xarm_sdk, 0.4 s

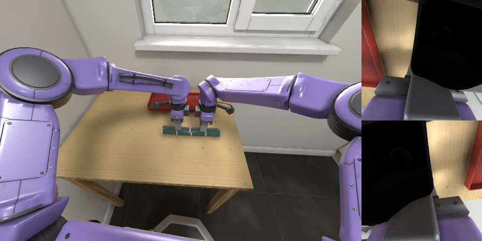R 528 -41 46, 0 0 -100, 100 5 0, 20. L 523 74 48, 0 0 -100, -100 -5 0, 20. Base. Camera 128 11 533, 66 9 -75, 13 -99 0
right.set_servo_cartesian([528.0, -41.3, 46.4, -180.0, -0.1, 92.7])
right.set_gripper_position(179)
left.set_servo_cartesian([523.0, 74.2, 47.9, -179.8, -0.1, -87.2])
left.set_gripper_position(179)
base.move(0.0, 0.0, 0.0)

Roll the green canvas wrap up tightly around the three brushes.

right.set_servo_cartesian([490.1, -43.7, 48.0, -179.9, -0.1, 92.7])
left.set_servo_cartesian([485.3, 72.3, 49.2, -179.9, -0.1, -87.1])
base.move(0.1, 0.0, 0.0)
